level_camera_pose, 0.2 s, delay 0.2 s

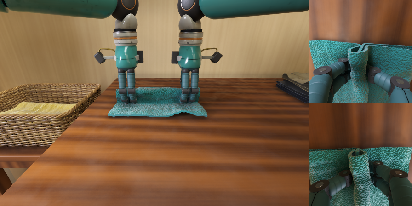R 93 159 396, 1 100 1, 1 1 -100, 4, tips 0 -10 141, 12 10 144, -12 11 144. L -70 158 394, 1 100 2, 0 -2 100, 3, tips 0 9 142, 12 -10 145, -12 -11 146. Base. Head 0 24. Camera 957, 0 41 91, 100 0 0
R523540349501600501501501400004t500500500i500500500m500500500 L482540349501600502500498600003t500500500i500500500m500500500 B500500500 E500500

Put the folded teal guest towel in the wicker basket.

R523536350501600502501502400000t500515493i500485494m500485494 L482536349500600503500497600000t500483492i500516493m500517493
